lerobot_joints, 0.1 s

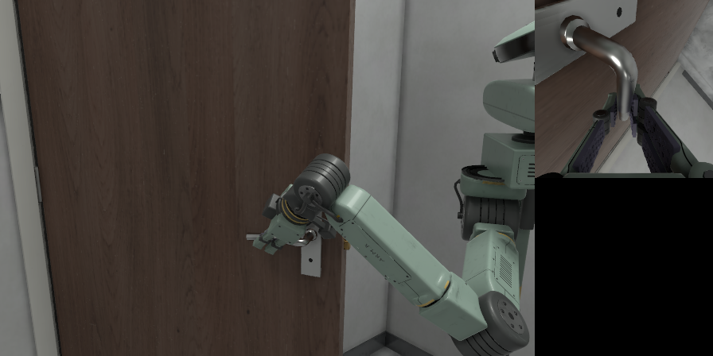R joints -78 74 47 97 69 95 161, 697 189 1017, 42 -64 -65, 22 76 -61, 15. Torso joints 592. Camera 593 1099 1380, 11 -96 -25, -99 -11 -1
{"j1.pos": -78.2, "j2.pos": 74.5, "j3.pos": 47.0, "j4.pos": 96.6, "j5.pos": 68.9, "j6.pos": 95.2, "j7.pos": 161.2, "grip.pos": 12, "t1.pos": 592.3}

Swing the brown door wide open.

{"j1.pos": -78.3, "j2.pos": 74.0, "j3.pos": 46.8, "j4.pos": 96.9, "j5.pos": 69.1, "j6.pos": 94.6, "j7.pos": 161.6, "grip.pos": 37, "t1.pos": 592.4}
